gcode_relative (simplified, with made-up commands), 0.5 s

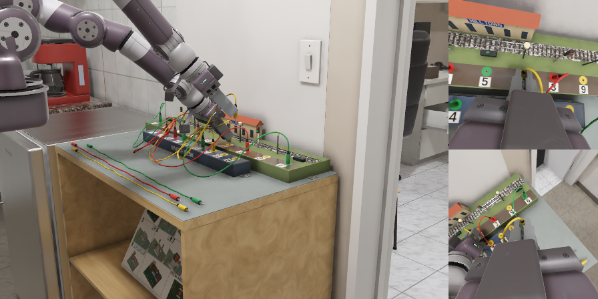R 556 -249 184, 60 -31 -74, -46 -89 0, 9. L 671 -79 70, 67 -4 -74, -6 -100 0, 10. Base. Camera -167 -1174 408, 58 77 -27, 80 -61 -1

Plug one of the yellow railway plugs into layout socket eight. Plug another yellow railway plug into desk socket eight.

T1 G91 G1 X-0.3 Y0.1 Z0.2 A0.0 B0.0 C0.0 S0.0
T2 G91 G1 X-1.3 Y1.1 Z-12.3 A0.0 B0.7 C0.0 S0.0
